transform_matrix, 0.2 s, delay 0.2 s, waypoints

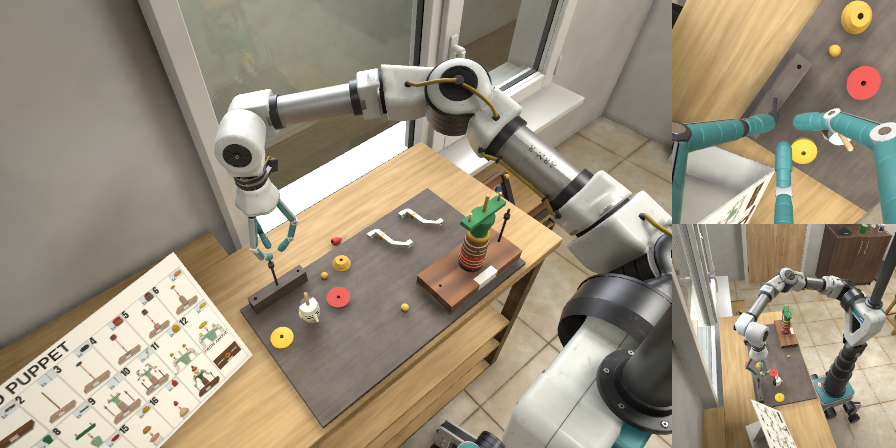R 625 72 188, -1 0 -100, -100 -1 1, 19, tips 0 -16 199, 14 8 199, -14 8 199. Base. Camera 67 329 950, 51 -40 -76, -68 -73 -7
matrix: 0.009 -1.000 -0.011 0.625 -1.000 -0.009 0.001 0.072 -0.001 0.011 -1.000 0.188; gripper: 0.019; thumb: 0.000 -0.016 0.199; index: 0.014 0.008 0.199; middle: -0.014 0.008 0.199
base: 0.000 0.000 0.000

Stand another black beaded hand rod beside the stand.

matrix: 0.007 -1.000 0.000 0.633 -1.000 -0.007 0.005 0.083 -0.005 0.000 -1.000 0.180
